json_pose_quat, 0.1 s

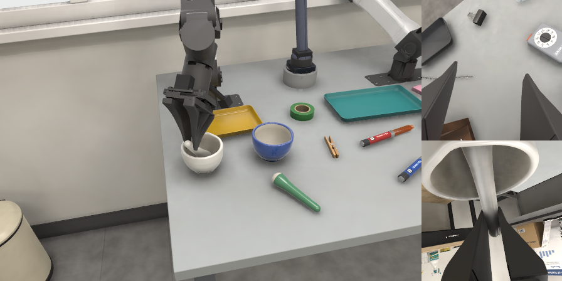R 348 -373 888, 62 -35 -70, 55 83 6, 15. L 293 305 927, 76 -2 -65, -47 -71 -53, 75. Camera 870 -401 1289, -79 10 -60, 17 98 -6
{"right": {"position": [0.348, -0.373, 0.888], "rotation": [0.376, 0.276, 0.881, -0.082], "gripper": 0.015}, "left": {"position": [0.293, 0.305, 0.927], "rotation": [0.150, -0.838, 0.353, -0.389], "gripper": 0.075}}

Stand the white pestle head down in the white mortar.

{"right": {"position": [0.349, -0.373, 0.888], "gripper": 0.037}}
